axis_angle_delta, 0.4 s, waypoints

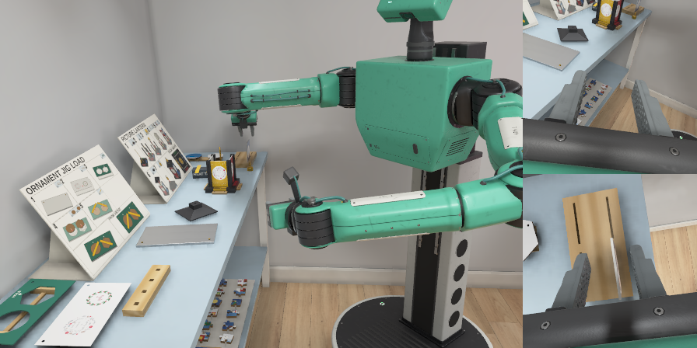R 125 -858 150, -36 -42 -84, -76 66 0, 41. L 609 60 231, -30 -93 -20, -95 31 1, 47. Base. Camera 1156 821 637, -52 -79 -33, -83 56 -5

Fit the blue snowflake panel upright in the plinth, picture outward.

right position: 0.1 0.2 -0.4; rotation: 0.90 0.42 0.15 0.2
left position: 0.0 0.1 0.0; rotation: 0.73 -0.22 0.65 0.4
base: 0.0 0.0 0.0
